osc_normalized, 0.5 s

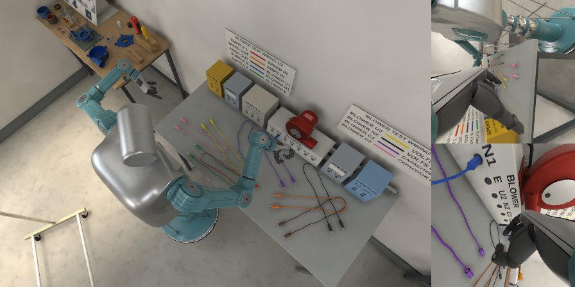R 535 -405 92, -24 -59 -77, 93 -37 0, 13, tips 18 27 107, 17 66 108, 6 43 74. L 382 422 145, 58 -27 -77, 42 91 0, 72, tips 15 12 123, 15 -105 124, 6 -44 74. Base. Camera 46 -551 1358, 23 35 -91, 68 -72 -11

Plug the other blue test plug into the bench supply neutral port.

[0.000, 0.000, 0.000, 0.000, 0.000, 0.000, 0.73, 0.000, 0.000, 0.000, 0.000, 0.000, 0.000, 0.000, 0.000, 0.000, 0.000, 0.000, 0.000, 0.000, 0.000, 0.000, -0.50, 0.000, 0.000, 0.000, 0.000, 0.000, 0.000, 0.000, 0.000, 0.000, -0.555, 0.571, 0.000]
